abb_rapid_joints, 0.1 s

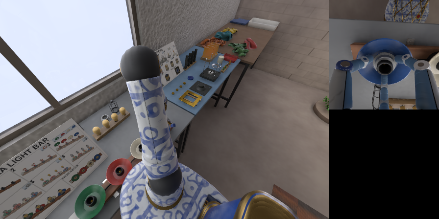R joints 29 26 -20 133 24 24 -132, 289 -245 897, 2 0 -100, 46 89 1, 56, tips 0 -37 146, 31 18 146, -31 18 146. Torso joints 580. Base. Camera -12 90 1601, 40 -51 -76, -78 -62 0
MoveAbsJ [29.3,25.7,-20.4,132.7,23.8,24.2,-132.1], vmax, fine, tool0;
g_MoveTo 56.2;
Set_thumb [0.0,-36.8,146.5];
Set_index [30.9,18.3,146.2];
Set_middle [-30.8,17.9,146.4];
Set_torso [579.8];
Set_base [0.0,0.0,0.0];

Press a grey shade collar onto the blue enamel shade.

MoveAbsJ [28.4,24.5,-21.3,132.7,22.8,25.2,-131.2], vmax, fine, tool0;
g_MoveTo 63.2;
Set_thumb [0.0,-38.8,146.4];
Set_index [33.9,19.2,146.2];
Set_middle [-33.8,19.9,146.4];
Set_base [0.2,0.0,0.0];
